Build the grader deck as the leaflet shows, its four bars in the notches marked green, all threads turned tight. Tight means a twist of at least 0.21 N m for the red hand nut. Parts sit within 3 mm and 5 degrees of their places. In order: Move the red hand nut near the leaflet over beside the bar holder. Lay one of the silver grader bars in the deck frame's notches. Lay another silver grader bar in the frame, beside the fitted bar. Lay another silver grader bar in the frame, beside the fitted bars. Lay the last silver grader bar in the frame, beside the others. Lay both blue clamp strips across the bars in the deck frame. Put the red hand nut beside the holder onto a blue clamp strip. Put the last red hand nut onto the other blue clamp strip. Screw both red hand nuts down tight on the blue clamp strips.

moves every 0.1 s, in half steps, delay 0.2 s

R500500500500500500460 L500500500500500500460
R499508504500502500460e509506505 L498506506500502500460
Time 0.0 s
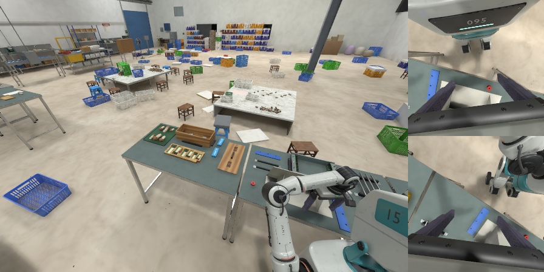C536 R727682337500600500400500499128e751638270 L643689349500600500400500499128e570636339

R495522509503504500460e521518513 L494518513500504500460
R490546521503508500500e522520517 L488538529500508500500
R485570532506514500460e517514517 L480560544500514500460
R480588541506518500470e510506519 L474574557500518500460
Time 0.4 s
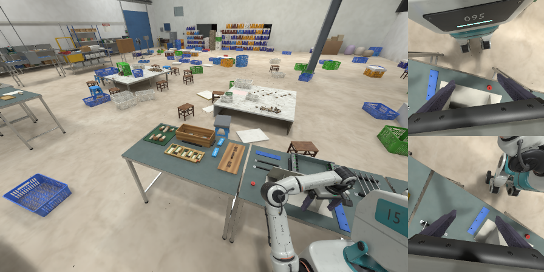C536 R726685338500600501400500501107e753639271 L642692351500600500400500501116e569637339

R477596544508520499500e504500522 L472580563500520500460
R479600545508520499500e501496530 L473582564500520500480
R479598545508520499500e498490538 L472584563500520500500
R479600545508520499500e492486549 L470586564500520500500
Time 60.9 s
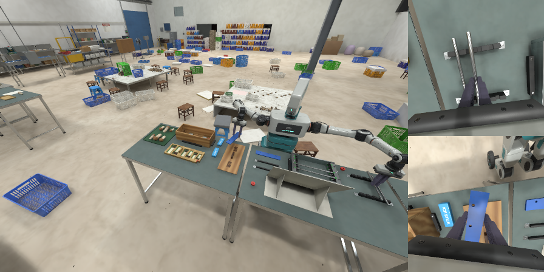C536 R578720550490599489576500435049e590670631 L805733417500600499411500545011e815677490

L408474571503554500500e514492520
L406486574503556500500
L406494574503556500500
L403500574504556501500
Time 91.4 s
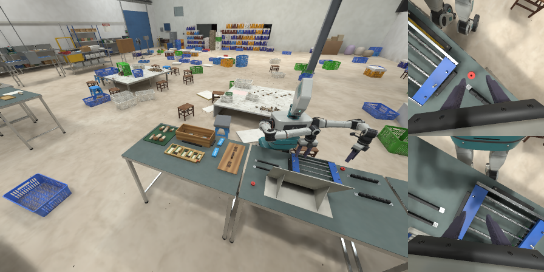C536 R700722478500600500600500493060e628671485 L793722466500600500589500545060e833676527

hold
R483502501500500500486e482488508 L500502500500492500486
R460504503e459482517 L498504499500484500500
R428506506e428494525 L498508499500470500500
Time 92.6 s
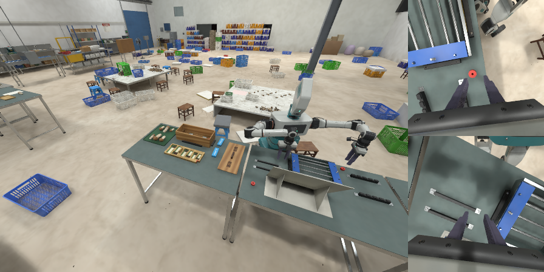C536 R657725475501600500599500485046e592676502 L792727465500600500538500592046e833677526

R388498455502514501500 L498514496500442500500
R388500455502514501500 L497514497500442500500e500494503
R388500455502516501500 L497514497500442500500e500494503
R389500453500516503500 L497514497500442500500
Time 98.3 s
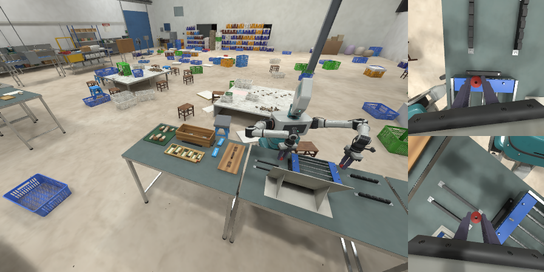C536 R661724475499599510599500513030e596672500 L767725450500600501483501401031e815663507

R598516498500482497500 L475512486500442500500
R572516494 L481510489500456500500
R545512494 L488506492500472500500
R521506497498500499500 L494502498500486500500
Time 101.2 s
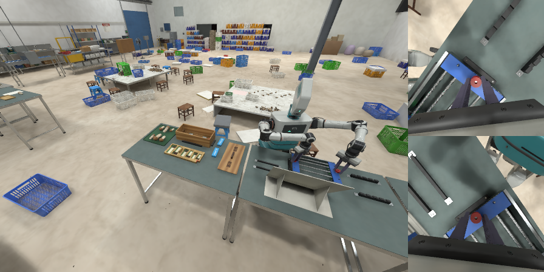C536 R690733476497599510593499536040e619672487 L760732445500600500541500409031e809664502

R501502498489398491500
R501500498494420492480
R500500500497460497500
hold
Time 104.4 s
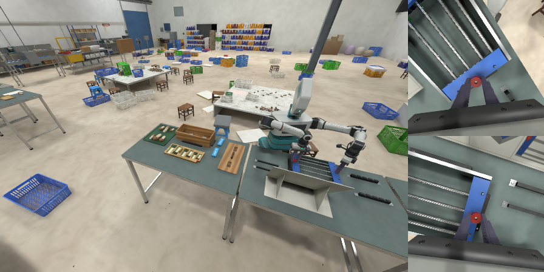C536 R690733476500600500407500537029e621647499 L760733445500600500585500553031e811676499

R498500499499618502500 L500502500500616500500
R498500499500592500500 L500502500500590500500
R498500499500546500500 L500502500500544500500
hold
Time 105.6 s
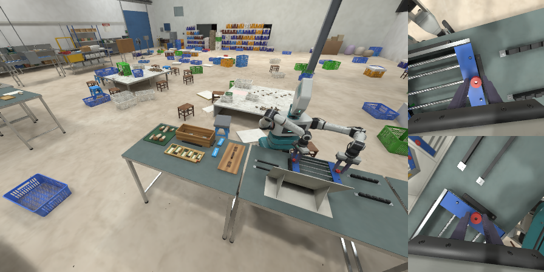C536 R690733476500600500490500600039e626638505 L760733445500600500587500451039e811678499

R502500501500454500500 L500500500500456500500
R500500500500410500500 L500500500500418500500
R500500500502390501500 L500500500500400500500
R500500500502388501500 L500500500500396500500e499488502
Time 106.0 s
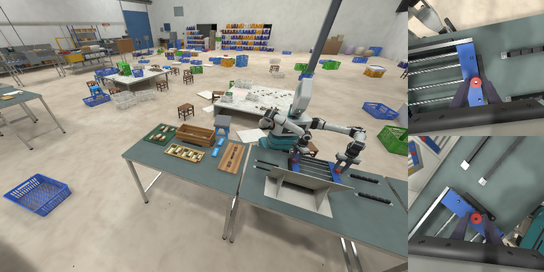C536 R690733476500600500476500597039e625639504 L760733445500600500593500464039e811678499

R500500500500388500500 L500500500500394500500
R500502500500388500500e485526484 L498498499500394500500
R500502500500388500500 L500500500500396500500
R500500500500388500500 L500500500500396500500
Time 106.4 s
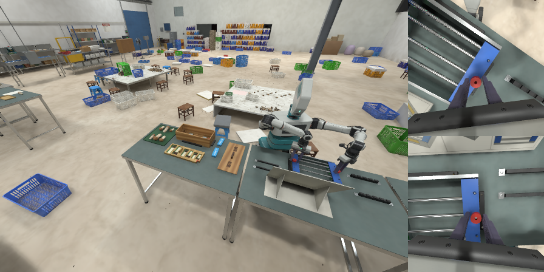C536 R690733476500600500412500548039e621647499 L760733445500600500592500539039e811676500

R500500500500386500500 L500500500500396500500
R500500500500386500500 L500500500500394500500
R500500500500388500500e494524489 L500500500500394500500e500488503
R500500500500388500500 L500500500500396500500
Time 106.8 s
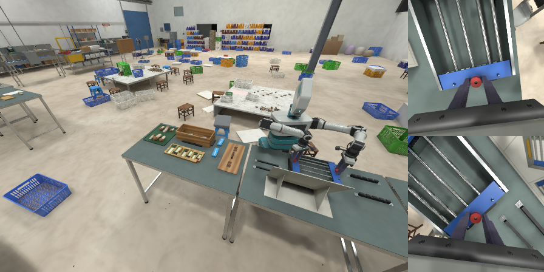C536 R690733476500600500406500466039e618653496 L760733445500600500538500592039e811675500

R500500500500388500500 L500500500500396500500
R500502500502388501500 L500500500500396500500
R500500500500386500500e498522490 L500500500500396500500
R500500500500386500500 L500500500500394500500
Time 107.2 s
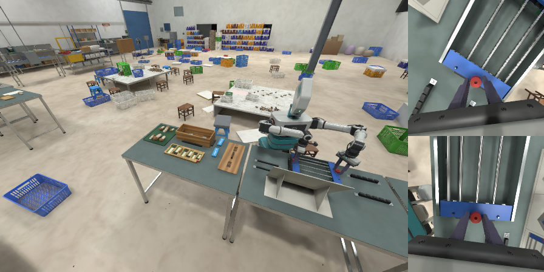C536 R690733476500600500454500411039e617659493 L760733445500600500471500596039e811673500

R500500500500388500500 L500500500500394500500e499486504
R500502500502388501500 L498500499500396500500
R500500500500388500500 L500500500500396500500
R502500501500388500500e500516494 L500500500500396500500
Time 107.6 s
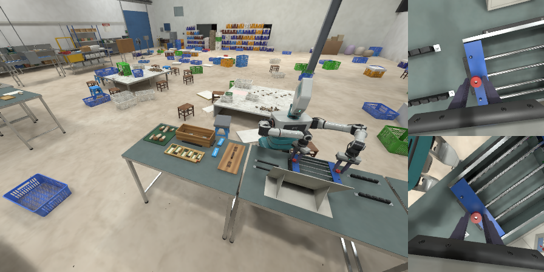C536 R690733476500600500545500411039e616664491 L760733445500600500407500538039e811671500

R500500500499386502500 L500500500500396500500
R500500500499386502500 L500500500500396500500
R500500500502388501500 L500500500500394500500e497484503
R500500500502388501500 L500500500500394500500
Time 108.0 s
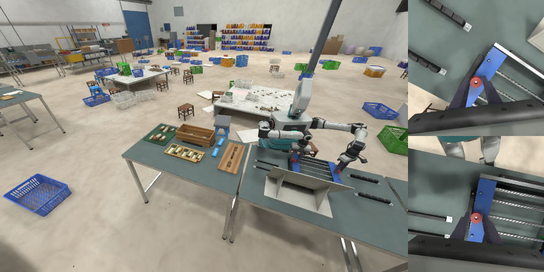C536 R690733476500600500597500475039e616669489 L760733445499600500408500462039e811669501

R500500500500386500500 L500500500500396500500
R500500500500394500481e500512497 L500500500501404498481
R500502500500434500500 L500500500501438498500
hold
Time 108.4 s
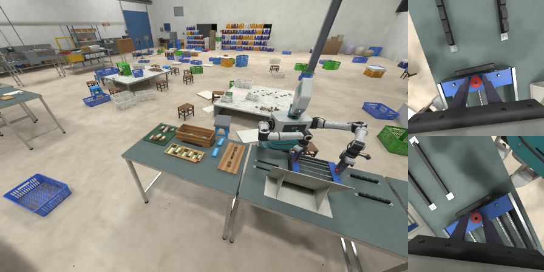C536 R690733476500600500588500547039e616674488 L760733445499600500453499412039e810667502

hold
hold
hold
R498498499500508500500 L500500500500508500500
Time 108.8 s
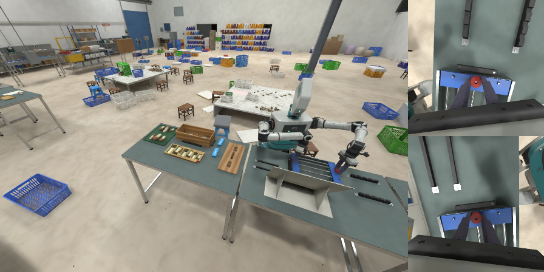C536 R690733476500600500563500577029e616674488 L760733445500600500489500401029e810666502

R498498499500548500500 L500500500500544500500
R498498499500592500500 L500500500500582500500
R500498500500614500500e500478506 L500500500500602500500
R500498500500618500500 L500500500500606500500
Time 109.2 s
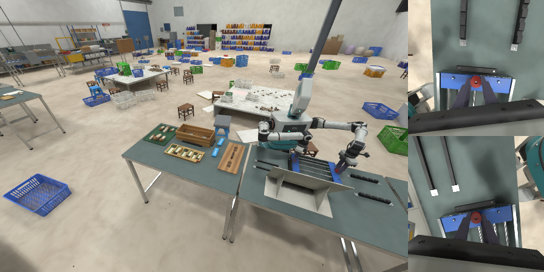C536 R690733476500600500574500567029e616674488 L760733445500600500475500403029e810667502

R500498500500618500500 L500500500499606502500
R498498499500618500500e501476508 L500500500499606502500e503506500
R500498500500618500500 L500500500500606500500
R498498499500618500500 L500500500500606500500
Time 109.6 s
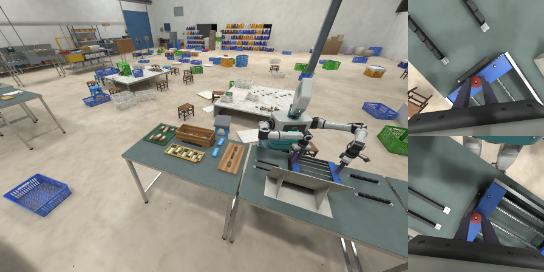C536 R690733476500600500600500499029e616670489 L760733445500600500420500440029e811669501

R498498499500618500500 L500500500500606500500
R498498499500618500500e502472510 L500500500500606500500
R500498500500618500500 L500500500500606500500
R500498500499616502500 L500500500500606500500
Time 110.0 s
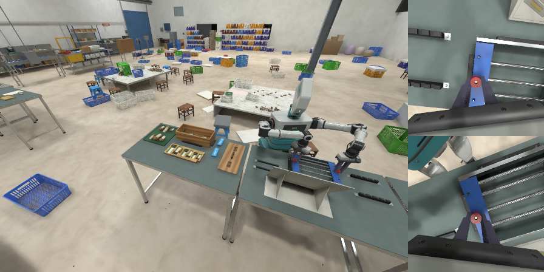C536 R690733476500600500554500416029e616665490 L760733445500600500403500525029e811671500

R498498499500616500500 L500500500500606500500
R498498499498618499500e504470514 L500498500500606500500e500502500
R498498499499618502500 L500498500500606500500
R498498499499618502500 L500498500500606500500
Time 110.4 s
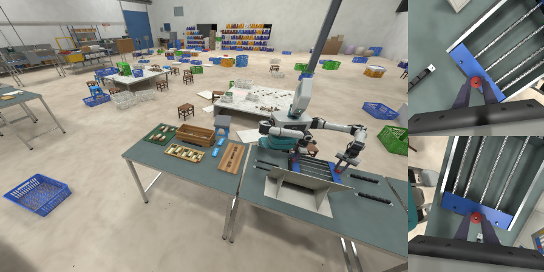C536 R690733476500600501470501405029e617660492 L760733445500600500450500586029e811674500

R498498499499618502500e508468515 L500498500500606500500
R498498499499618502500 L500498500500606500500
R498498499499618502500 L500498500500606500500
R498498499500616500500e514464520 L500498500500606500500
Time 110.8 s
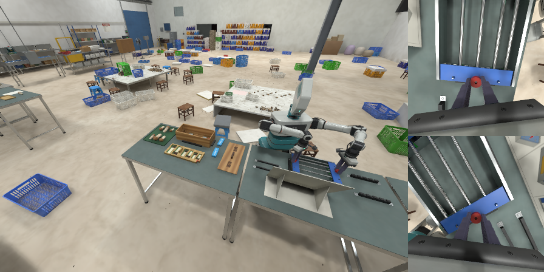C536 R690733476500600501407501463029e618654495 L760733445500600500526500596029e811675500

R498498499499616502500 L500498500500606500500e500500500
R498498499499618502500 L500498500500606500500
R498496499499618502500 L500498500500606500500
R498496499499618502500 L500498500500606500500
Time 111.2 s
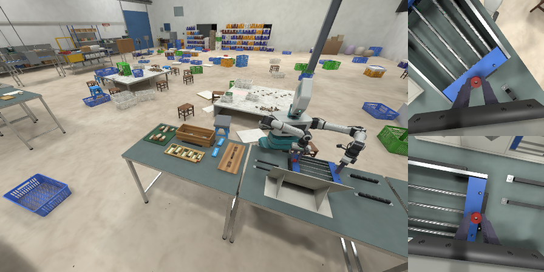C536 R690733476500600501412500547029e621646499 L760733445500600500587500549029e811676499

R498496499499618502500 L500498500500606500500
R498496499499608502500 L500498500500600500500
R498496499500568500500 L500498500500562500500
L500498500500522500500
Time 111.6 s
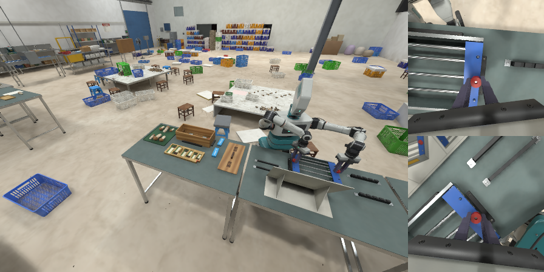C536 R690733476500600500481500598029e625639504 L760733445500600500596500472029e811678499

R498496499499504502500
hold
hold
hold
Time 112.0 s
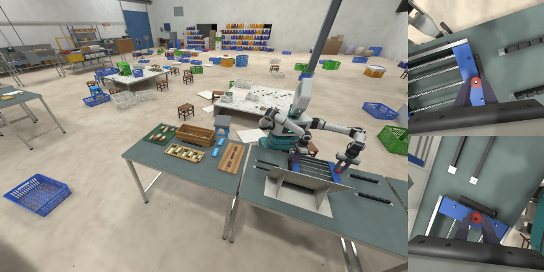C536 R690733476500600500512500599029e627636506 L760733445500600500585500447029e811679499

hold
hold
L500496500
hold
hold
R498496499500498500510 L500496500500500500510
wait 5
R502502501500474500500 L499502502500476500500e500490503
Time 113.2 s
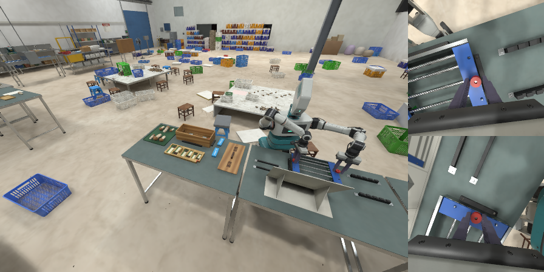C536 R690733476500600500512500599039e627636506 L760733445500600500585500447039e811679499

R502502501500430500500 L499502502500430500500
R499500502502398501500 L500498500500398500500
R500500500500388500500 L500500500500388500500
R500500500500388500500 L500500500500388500500
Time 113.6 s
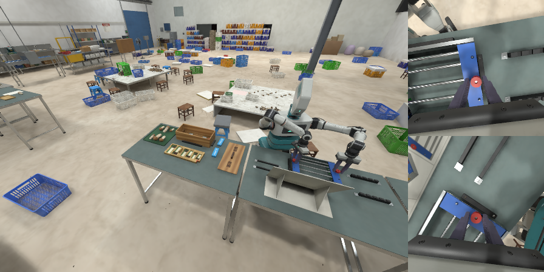C536 R690733476500600500487500599039e625639504 L760733445500600500595500468039e811677499

R499500502499388502500e486528482 L500500500500388500500
R500500500499388502500 L500500500500386500500
R500500500500386500500 L500500500502386501500e500490503
R500500500500386500500 L500500500502388501500
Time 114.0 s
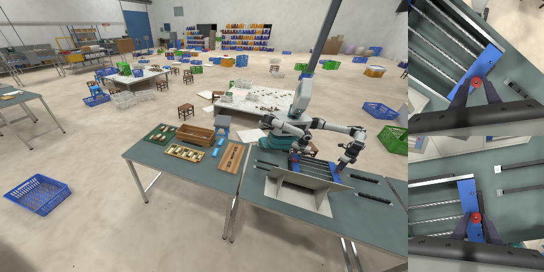C536 R690733476500600500418500557039e621646500 L760733445500600500587500549039e811676499

R500500500500388500500 L500500500500388500500
R500500500502388501500e492526488 L500500500500388500500
R500500500502388501500 L500498500500388500500
R500500500500388500500 L500498500500386500500e499484504
